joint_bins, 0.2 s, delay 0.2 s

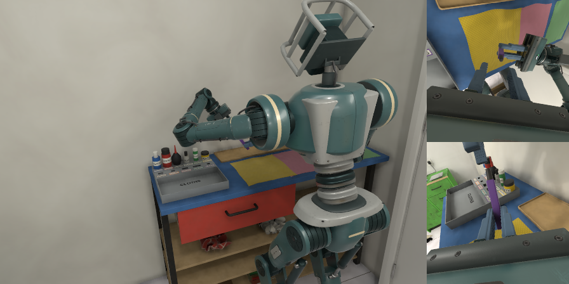R joints 26 17 -45 101 63 -37 -32, 469 92 125, 36 89 -27, 93 -37 -1, 12. L joints 70 42 -58 84 106 -95 20, 485 163 210, -21 -53 -82, -31 -76 57, 38. Torso joints 386. Base. Camera -745 644 685, 88 -28 -37, -33 -94 -6

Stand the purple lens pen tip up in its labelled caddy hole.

128 128 128 128 128 128 128 22 128 128 128 128 128 128 128 88 128 128 128 128
